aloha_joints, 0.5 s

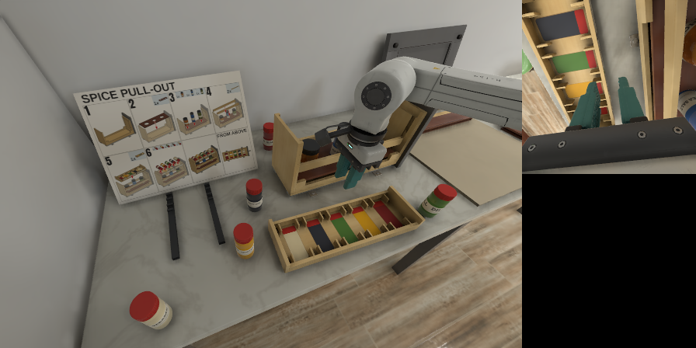R joints 68 86 -92 96 -94 88 -60, 781 -149 118, 1 0 -100, 100 -3 1, 28. Torso joints 378. Base. Head -20 46. Camera 518 167 501, 65 -24 -72, -34 -94 0
[1.188, 1.509, -1.607, 1.684, -1.644, 1.538, -1.041, 0.30, 0.378, 0.000, 0.000, 0.000, -0.349, 0.803]

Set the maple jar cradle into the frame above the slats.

[1.188, 1.459, -1.663, 1.732, -1.696, 1.497, -0.971, 0.30, 0.378, 0.000, 0.000, 0.000, -0.350, 0.804]
